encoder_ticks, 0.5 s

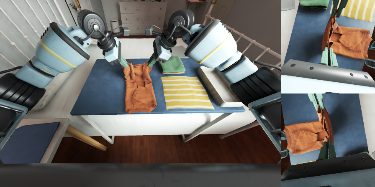R joints 111 21 -61 77 -99 85 -45, 636 -48 948, 19 43 -88, 97 6 24, 5. L joints 108 25 -58 85 -104 87 -35, 627 77 949, 24 -39 -89, -97 -7 -23, 4. Torso joints 337. Base. Head 0 52. Camera 212 0 1231, 62 0 -78, 0 -100 0
3316,2282,1351,2927,923,3010,1541,5,3281,2329,1393,3013,870,3041,1649,4,337,0,0,2048,2048,2634

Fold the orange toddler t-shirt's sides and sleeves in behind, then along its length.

3324,2263,1350,2878,922,3006,1513,5,3288,2316,1393,2970,870,3033,1627,5,337,-14,-1,2047,2048,2634
